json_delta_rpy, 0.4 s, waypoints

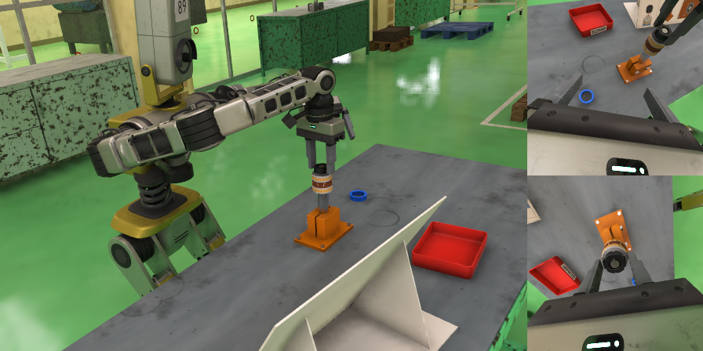R 476 49 195, 0 0 -100, -97 23 0, 47. L 414 228 195, 56 -49 -67, -66 -75 0, 110. Base. Camera 990 -914 663, -53 74 -40, 83 55 -9

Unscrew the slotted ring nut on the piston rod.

{"right": {"position": {"x": 0.5, "y": -0.8, "z": 0.9}, "rotation": {"roll": 0.0, "pitch": 0.0, "yaw": -51.1}}, "base": {"forward": -0.1, "left": 0.0, "turn_left": 0.0}}
